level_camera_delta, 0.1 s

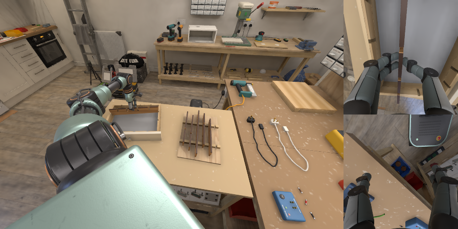R 314 660 -159, 6 100 -5, -66 7 75, 126, tips 0 -75 146, 12 74 147, -12 74 147. L -271 620 675, 0 100 3, 3 3 -100, 2, tips 0 10 144, 12 -9 146, -12 -9 146. Base. Head 49 45. Camera 721, 0 71 70, 100 0 0

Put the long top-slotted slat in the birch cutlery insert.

R500500500500500500500 L501506501500500500498t500480489i500516493m500517492 B500500500
